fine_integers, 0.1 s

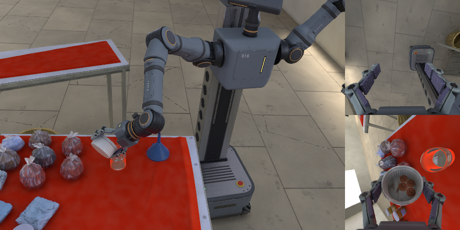R 425 -674 142, -33 -67 -66, 25 61 -75, 83. L 402 336 276, 0 0 -100, 0 -100 0, 106. Camera 1282 -685 928, -77 23 -60, 23 97 8
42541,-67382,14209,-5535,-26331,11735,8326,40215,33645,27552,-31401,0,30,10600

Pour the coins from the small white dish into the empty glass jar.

42566,-67269,14360,-5539,-26333,11748,7342,40202,33671,27547,-31414,-8,15,10600
